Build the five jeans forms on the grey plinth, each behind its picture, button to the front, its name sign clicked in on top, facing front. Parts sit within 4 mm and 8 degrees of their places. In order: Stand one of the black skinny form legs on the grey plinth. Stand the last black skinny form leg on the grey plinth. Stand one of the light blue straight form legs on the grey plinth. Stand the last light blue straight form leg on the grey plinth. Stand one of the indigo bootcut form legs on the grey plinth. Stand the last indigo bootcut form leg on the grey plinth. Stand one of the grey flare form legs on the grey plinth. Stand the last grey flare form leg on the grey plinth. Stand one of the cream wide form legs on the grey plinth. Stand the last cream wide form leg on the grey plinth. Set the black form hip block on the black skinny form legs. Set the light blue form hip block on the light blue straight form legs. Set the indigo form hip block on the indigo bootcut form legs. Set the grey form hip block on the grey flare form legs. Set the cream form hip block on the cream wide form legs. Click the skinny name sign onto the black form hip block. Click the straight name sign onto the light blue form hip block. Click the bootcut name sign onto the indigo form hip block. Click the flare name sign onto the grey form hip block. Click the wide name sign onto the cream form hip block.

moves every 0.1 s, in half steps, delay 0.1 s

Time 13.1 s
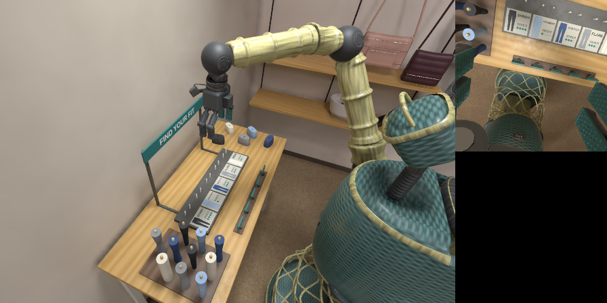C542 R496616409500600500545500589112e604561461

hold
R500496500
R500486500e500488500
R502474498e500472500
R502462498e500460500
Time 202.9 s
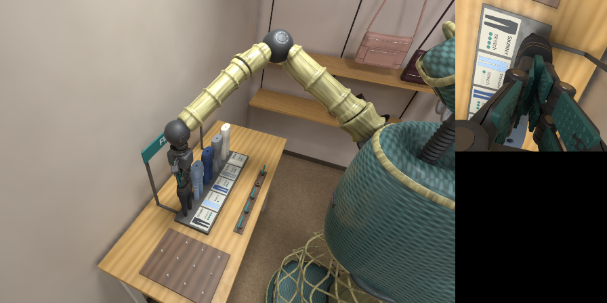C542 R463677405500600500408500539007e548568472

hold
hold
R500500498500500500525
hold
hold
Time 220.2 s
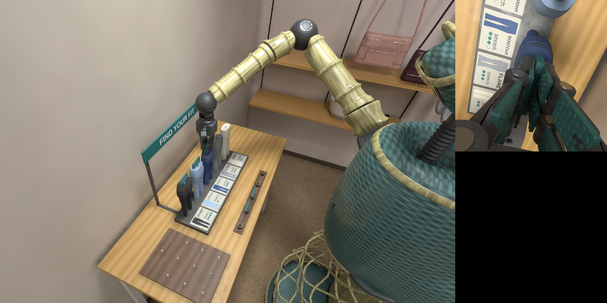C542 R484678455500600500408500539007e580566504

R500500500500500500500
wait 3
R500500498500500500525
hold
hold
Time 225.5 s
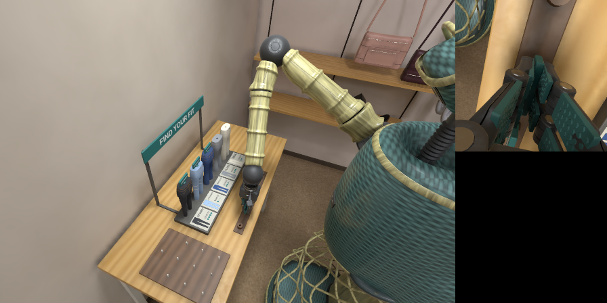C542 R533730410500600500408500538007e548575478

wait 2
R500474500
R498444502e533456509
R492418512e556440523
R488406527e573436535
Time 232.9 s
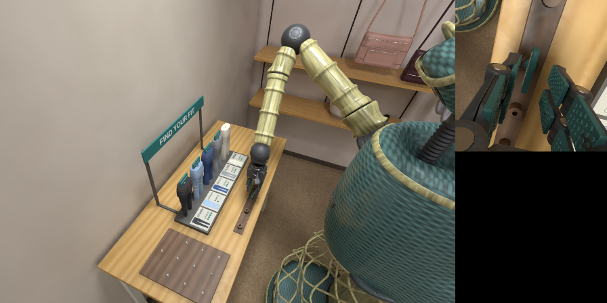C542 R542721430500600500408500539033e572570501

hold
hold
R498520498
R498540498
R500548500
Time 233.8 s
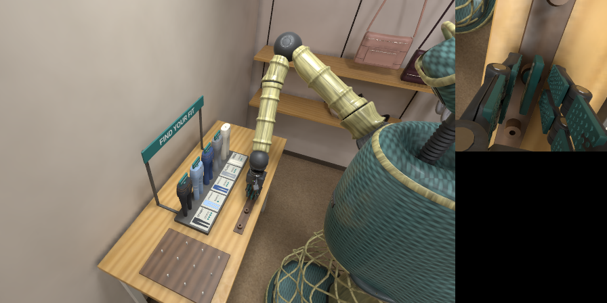C542 R542730430500600500408500539033e566577500

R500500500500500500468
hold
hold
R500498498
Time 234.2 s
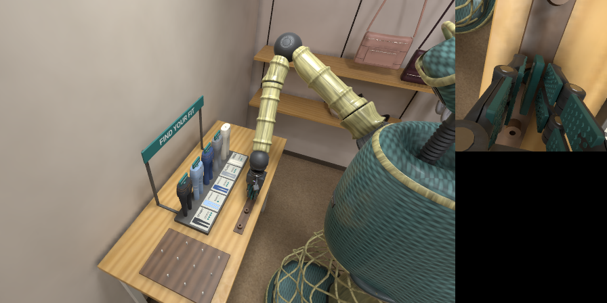C542 R542730430500600500408500539012e566578501

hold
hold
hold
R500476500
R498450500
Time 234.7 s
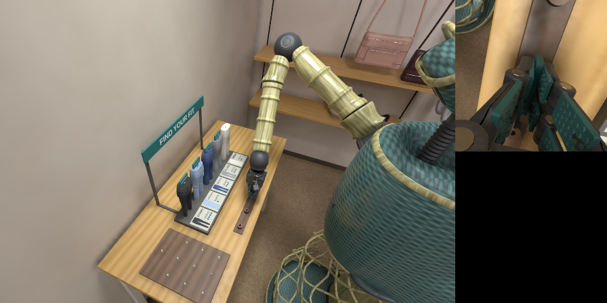C542 R541730430500600500408500539007e566578501

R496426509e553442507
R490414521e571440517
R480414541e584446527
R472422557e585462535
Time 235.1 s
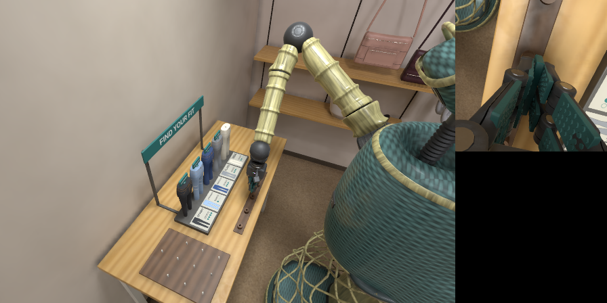C542 R540713434500600500408500539008e582564504

R465432567e584478539
R462436572e577488536
R461438574e573494533
R463440574e566496529
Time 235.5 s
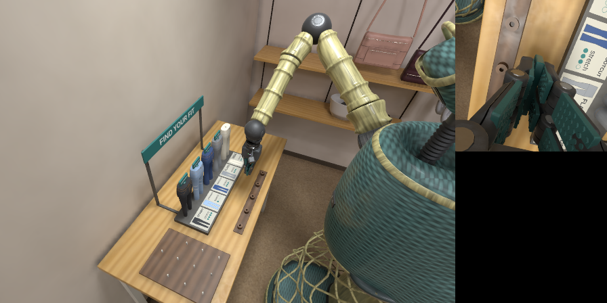C542 R533698449500600499408501539007e600561512

R463440574e559500526
R460438572e552500522
R462438572e547502518
R462440572e540502516
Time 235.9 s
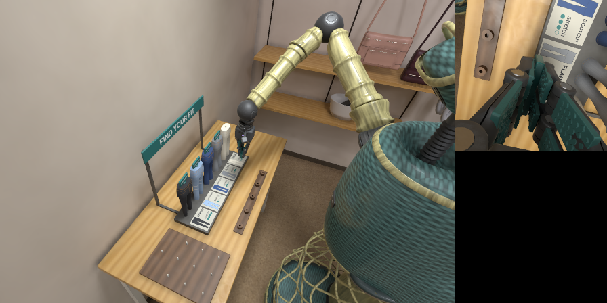C542 R526687463500600499408501539007e609561516

R461442574e534502513
R459446576e525504511
R458456581e516508509
R457468585e506512509
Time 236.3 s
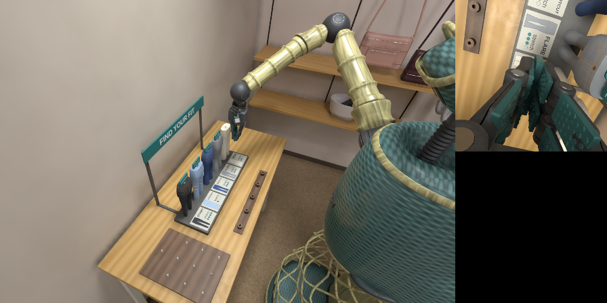C542 R518674479500600499408501539007e617562520

R455484585e494518510
R457498583502502502500e488520509
R465506567
R475506546
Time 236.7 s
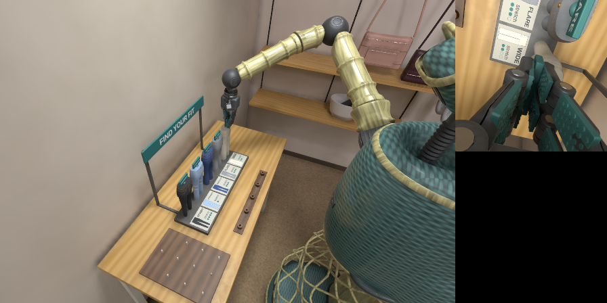C542 R508670498500600499408501539007e617566522

R488504521
hold
R500498498
hold
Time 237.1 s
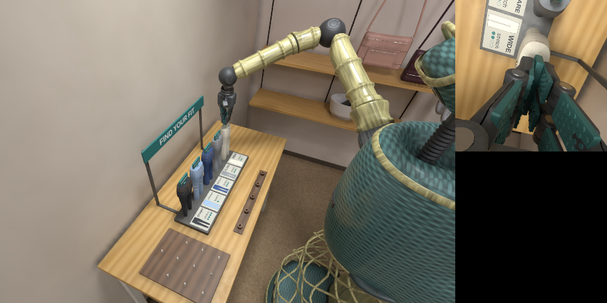C542 R505671504500600500408500539007e615568522

R500500498
R500504498
R498508498
R498516498
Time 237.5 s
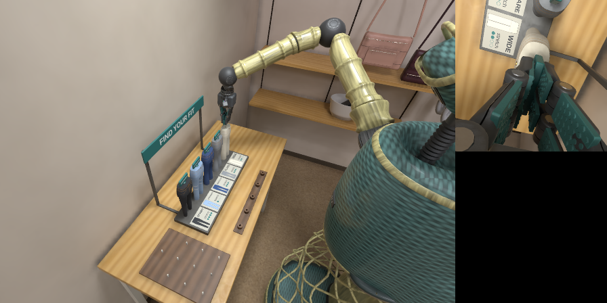C542 R505672504500600500408500539007e615568522

R500524498
R502524500
R502522500
R500520498
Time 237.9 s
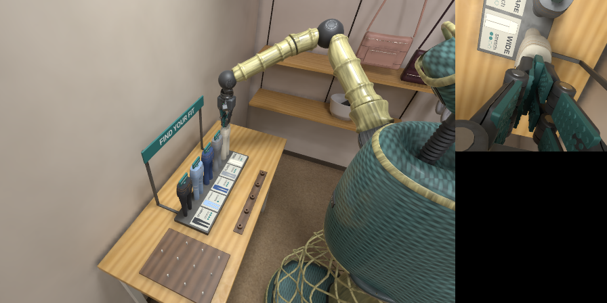C542 R505676505500600500408500539007e613569522

R500518498
R500524500e495514505
R500526500
R500524502
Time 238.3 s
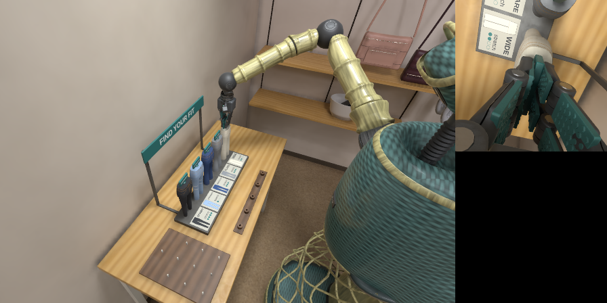C542 R505678504500600500408499539007e613570523

hold
R500512500
R500500502
R500498502
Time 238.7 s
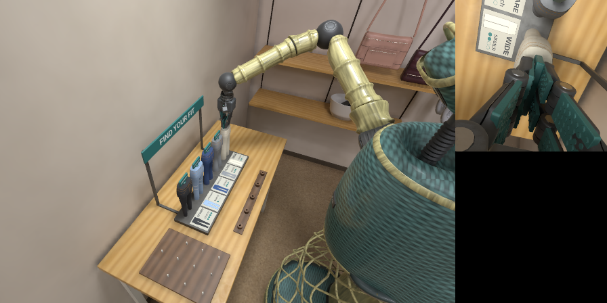C542 R505678504500600500408500539008e613570523

hold
hold
hold
R500498498
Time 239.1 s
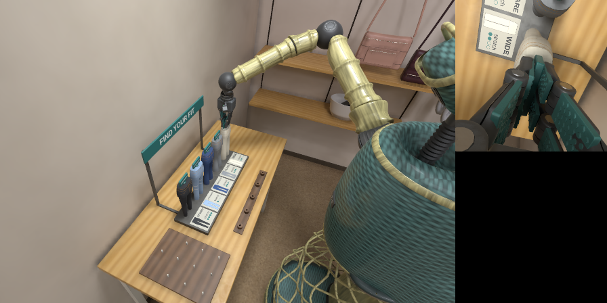C542 R505678505500600500408500539007e613570523

R500498498500498500525
hold
hold
hold
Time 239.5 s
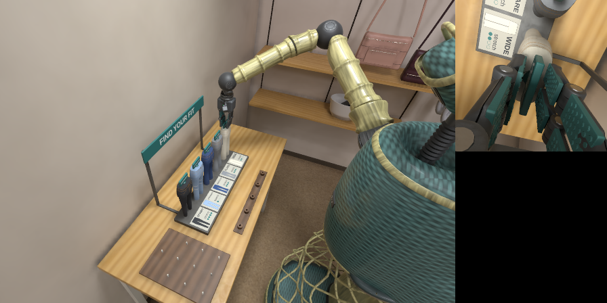C542 R505678504500600500408500539033e613570523

R500496500
R500474500
R502446498
R507420494e528476496
